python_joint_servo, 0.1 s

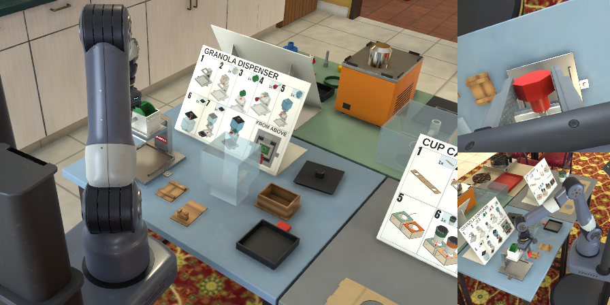R joints -35 30 86 7 71 -141, 388 259 180, -17 2 -99, 12 99 0, 43. Torso joints 429. Base. Camera -583 -626 991, 72 39 -57, 50 -86 4
arm.servo_j([-0.606, 0.520, 1.503, 0.122, 1.246, -2.459])
arm.gripper.move(0.043)
torso.move(0.429)
base.move(0.000, 0.000, 0.000)

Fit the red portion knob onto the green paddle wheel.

arm.servo_j([-0.582, 0.548, 1.458, 0.117, 1.264, -2.478])
arm.gripper.move(0.033)
